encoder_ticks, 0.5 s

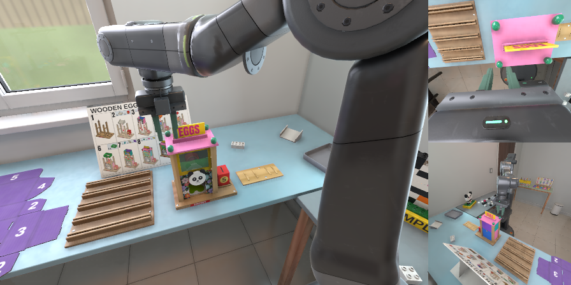R joints -36 24 67 0 88 37, 492 239 1042, 0 0 -100, -1 -100 0, 29. Torso joints 330. Base. Camera 21 242 1303, 81 -22 -54, -29 -96 -3
1633,2321,2814,2049,3054,2469,29,330,0,0,2048

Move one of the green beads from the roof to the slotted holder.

1633,2332,2866,2049,2991,2468,29,330,0,0,2048
